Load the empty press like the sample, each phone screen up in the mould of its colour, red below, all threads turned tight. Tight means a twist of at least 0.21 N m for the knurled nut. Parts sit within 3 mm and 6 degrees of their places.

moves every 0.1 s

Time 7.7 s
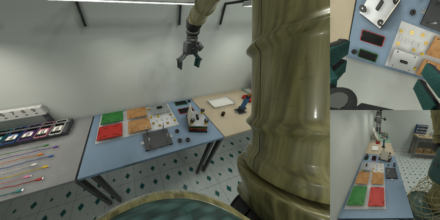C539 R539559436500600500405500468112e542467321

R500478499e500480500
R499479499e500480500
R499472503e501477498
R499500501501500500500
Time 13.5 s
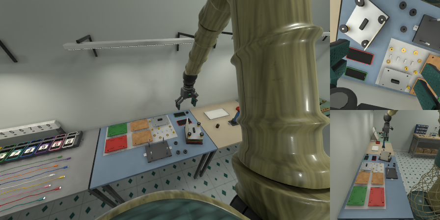C539 R539621411500600499405500468112e540474332

R497500501
R492502502501499501500
R485506503502499502500
R479509505502499503500
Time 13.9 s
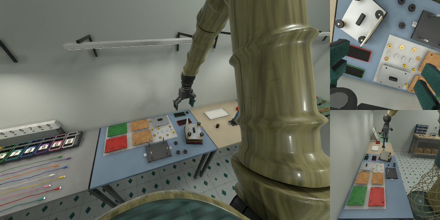C539 R534623413498600500405499468112e539474333

R471511506503498504500
R463513507504498505500
R457515507504498506500e491510510
R451517507505498507500
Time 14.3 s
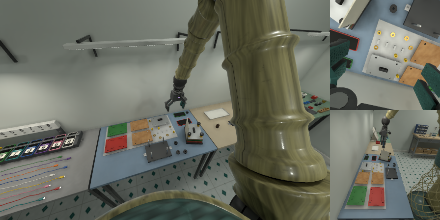C539 R517629416490599506407493464112e537478337

R444519506505499508500
R437519505506499509500
R432519503506499511500
R427519499506500512500e493519518
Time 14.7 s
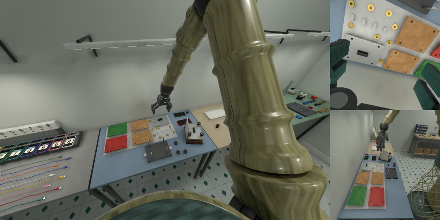C539 R489638418477596513409483462112e533485344

R423518497506501512500e490520517
R420516493506501513500e492523519
R417513489505502514500
R416510486504504515500
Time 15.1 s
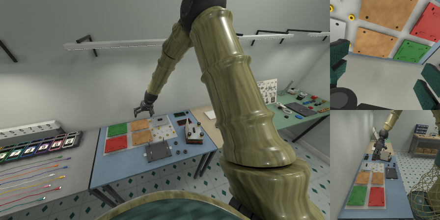C539 R453645414460589521412470463112e526495351

R417507483504506515500
R418503480503507515500
R421500476502508515500e496533521
R425496474500510515500e498535522
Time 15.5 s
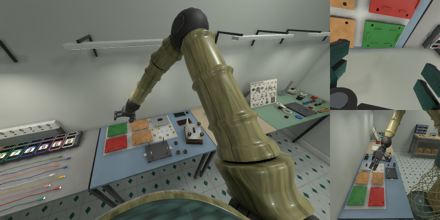C539 R417647405445578529417453472112e521507358

R429492473499512514500e497537522
R435489473498513513500e497538521
R441487471496513512500e497540520
R447484471495514511500e497540518
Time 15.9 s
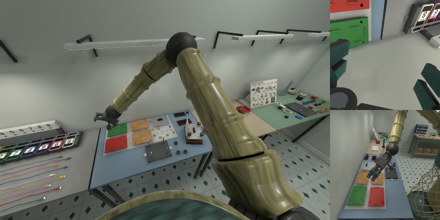C539 R390642392439570538422438491112e517521365

R454483473493515509500e496542517
R462483476492516507500e496541515
R470483481491518506500e497542514
R478484486490519504500e498543513
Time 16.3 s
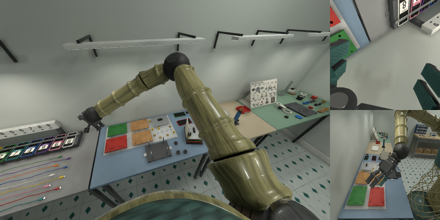C539 R374635382444570544430432520112e514538371

R488488493489518502500e498541511
R496492499488518501500e499539509
R502496502488519499500e501539508
R506498504488518497500e501540507
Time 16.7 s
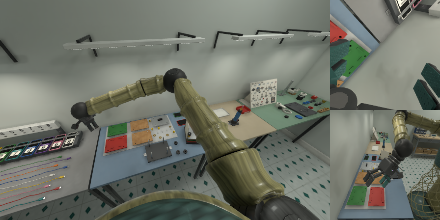C539 R373632382458579544439439551112e513556375

R510500505488517496500e501536505
R514502504488516495500e502535504
R516503503487515495500e503532503
R517504503487514494500
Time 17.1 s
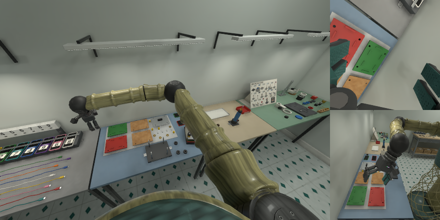C539 R379633383474590535451456575112e514571377

R518505502487512493500
R518503501488510494500
R518504499488509494500
R518503500489508494500
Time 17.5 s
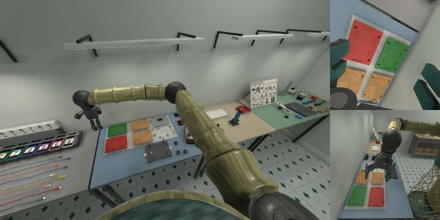C539 R387634384487597521460476589112e515574378

R518503500490507494500
R516503500490506494500
R514502500491505495500
R512502499493504496500
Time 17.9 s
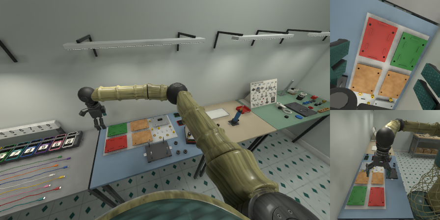C539 R395635384496600507467492594112e517575378

R511501499494503497500
R508501499495502497500
R506501500496502498500
R504501500
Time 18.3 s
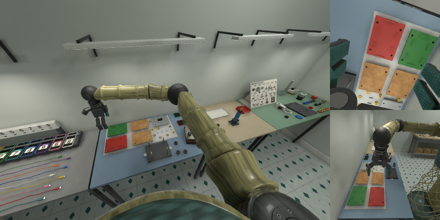C539 R398636384499600501470499595112e519576379

R502500500499500499500
hold
hold
hold
hold
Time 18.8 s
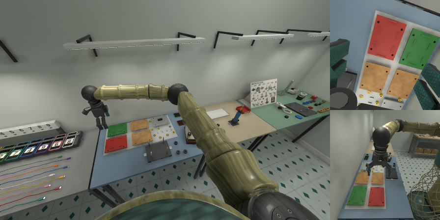C539 R398636384500600500470500595112e519576379

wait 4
R500500499
R499499499
R499499499
hold
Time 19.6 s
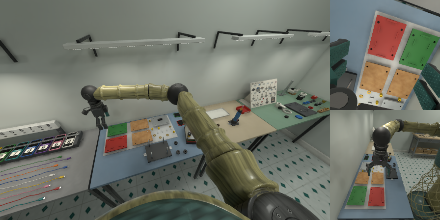C539 R398636383500600500470500595112e518576379

hold
R500501500500500500485
R500508500
R500517500
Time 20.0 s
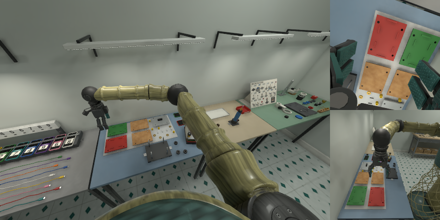C539 R398638383500600500470500595097e518577379

R500526500
R500533500
R500540500
R500547499e499527498
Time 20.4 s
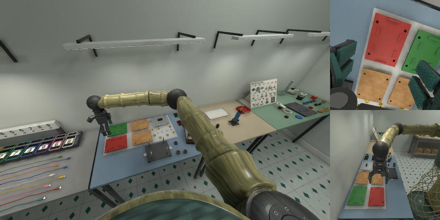C539 R398654384500600500470500595097e518584379

R500548499e499529497
R500549499
R500548500
R500546500
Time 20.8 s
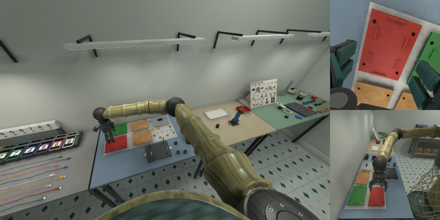C539 R398676383501600500470500595097e517596377

R500540500
R500532499
R500523500
R500516500
